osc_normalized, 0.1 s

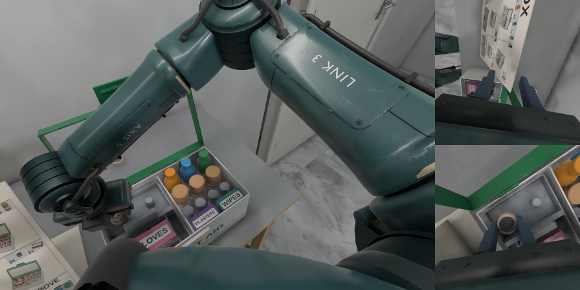R 371 94 127, 26 -3 -96, -10 -100 0, 36. L 382 262 300, 0 1 -100, 99 17 0, 47. Base. Head -22 47. Camera 103 -30 554, 63 -26 -73, -38 -92 0

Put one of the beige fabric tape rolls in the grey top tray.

[0.002, 0.002, -0.045, 0.000, 0.000, 0.000, 0.43, 0.000, 0.000, 0.000, 0.000, 0.000, 0.000, 0.14, 0.000, 0.000, 0.000, 0.000, 0.000]
